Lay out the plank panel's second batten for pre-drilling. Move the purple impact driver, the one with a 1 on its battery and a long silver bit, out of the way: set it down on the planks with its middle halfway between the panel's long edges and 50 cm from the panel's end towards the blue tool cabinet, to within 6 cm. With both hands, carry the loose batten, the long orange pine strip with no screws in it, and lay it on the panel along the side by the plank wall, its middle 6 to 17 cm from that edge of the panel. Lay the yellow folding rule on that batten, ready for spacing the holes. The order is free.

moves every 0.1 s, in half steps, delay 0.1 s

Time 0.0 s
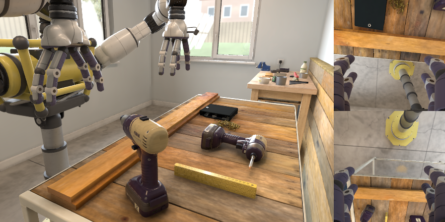C517 R418541447500600500539500592202t529383735i529616735m471616735r471384735e367484344 L513531545500600500461500408202t529617735i529383735m471383735r471617735e481467657

hold
Rt500497499i500503499m500503499r500497499
Rt500489493i500511494m500511494r500489494
Rt500479485i500522487m500522487r500478487
Rt500474481i500527483m500527483r500473483
Rt500478483i500522485m500522485r500478485
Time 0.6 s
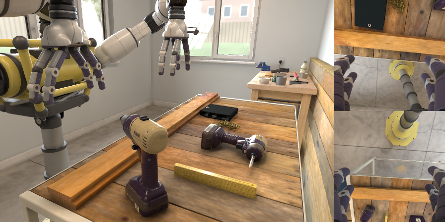C517 R418541447500600500539500592202t529368725i529630727m471630727r471370727e367484344 L513531546500600500461500408202t529617735i529383735m471383735r471617735e481467657

hold
Rt500496496
Rt500501499
Rt500506503i500499500m500499500r500501500
R512502500500504500500t500508507i500494502m500494502r500506502
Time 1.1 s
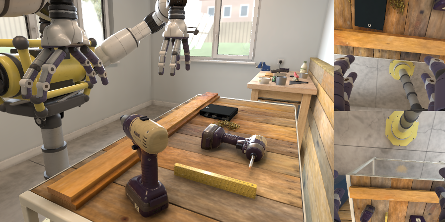C517 R418541447500600500539500592202t529352711i529648715m471648715r471352715e367484344 L513531546500600500461500408202t529617735i529383735m471383735r471617735e481467657

R528504499500508500500t500505505i500494502m500494502r500506502
R548508498501516502500t500504504i500494503m500494503r500506503
R571510496503522501500t500501500i500499501m500499501r500501501
R589512496504528500500t500506503i500491505m500491505r500509505e533502515
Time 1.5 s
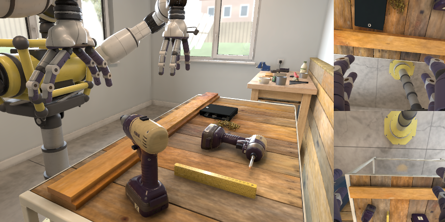C517 R424542447500600500545500590202t529359717i529641718m471641718r471359718e370485345 L513531546500600500461500408202t529617735i529383735m471383735r471617735e481467657

R597512496503532498500t500499500i500499501m500499501r500501501e536498520
R604514497501534497500t500505503i500490505m500490505r500510505e540498522
R606516496502534496500t500500501i500502499m500502499r500498499e541502524
R606514496502532496500t500504502i500493504m500493504r500507504e541502524
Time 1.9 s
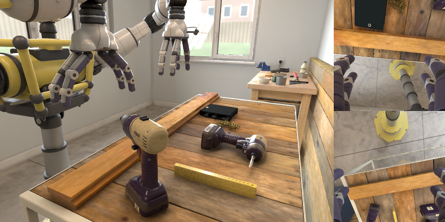C517 R444545446498600502564500577202t529361719i529636721m471636721r471364721e379485350 L513531546500600500461500408202t529617735i529383735m471383735r471617735e481467657

R606514496503534493500t500497499i500503499m500503499r500497499e538502523
R604514497503534493500t500499500i500503498m500503498r500497498e536500524
R607516497501534494500i500505497m500505497r500495497e541502528
R606514496501532494500e542502530
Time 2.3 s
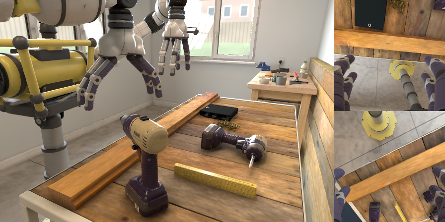C517 R466548445498600505581499558202t529362719i529635722m471635722r471365722e389486356 L513531546500600500461500408202t529617735i529383735m471383735r471617735e481467657

R606514496501534494500e541504531
R604514497503534493500e539504532
R606516496503534493500e541504536
R608514496501534494500e543504539
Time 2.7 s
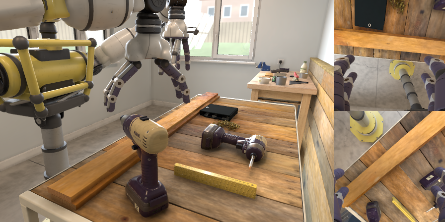C517 R488551445498600508593499536202t529362720i529637720m471637720r471363720e400487364 L513531546500600500461500408202t529617735i529383735m471383735r471617735e481467657

R604514497501532494500e545506542
R604514497500532493500e541506543
R607516494500534493500e545508550
R607514497501534494500e545510554
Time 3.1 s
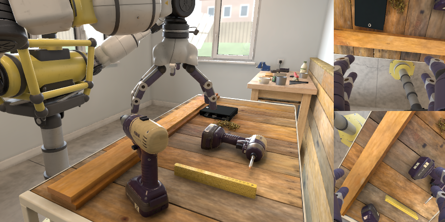C517 R511554444500600510599499512202t529362720i529637720m471637720r471363720e411488375 L513531546500600500461500408202t529617735i529383735m471383735r471617735e481467657

R607514497501534494500e546512559
R607514497500534493500e546512563
R608514496500534493500e549516571
R602514498500532493500e550518577
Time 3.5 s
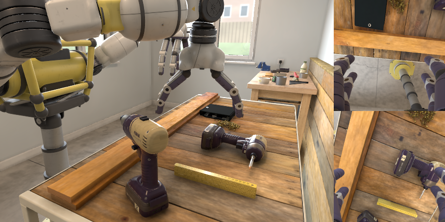C517 R533557443501599512599500486202t529362720i529637720m471637720r471363720e424492391 L513531545500600500461500408202t529617735i529383735m471383735r471617735e481467657

R597516496497532492500e549520583
R591514498497528492500e542520587
R574516498497522492500
R563518499496520493500
